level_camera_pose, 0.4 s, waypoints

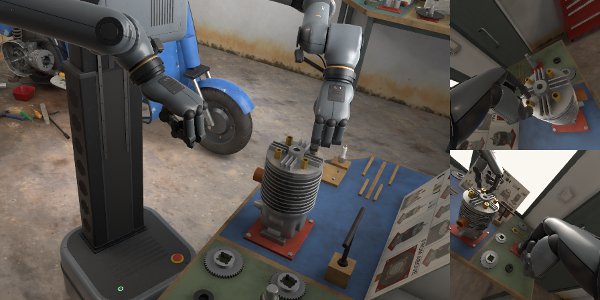R -28 460 715, 12 99 -6, 88 -14 -46, 0, tips 24 44 81, 23 47 124, 6 44 75, -13 41 67. L 244 510 821, 0 100 1, 17 -1 99, 6, tips 16 -30 123, 25 -62 125, 6 -43 74, -13 -40 66. Base. Camera 755, 5 55 83, 100 -9 0
R493615429512599494588486454000t500500500i500500500m500500500r500500500 L561627455500600501517499599006t500500500i500500500m500500500r500500500 B500500500

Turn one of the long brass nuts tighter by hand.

Rt499500499i500499500m500499500 L561622455500600501508499600007t501501501i500499500
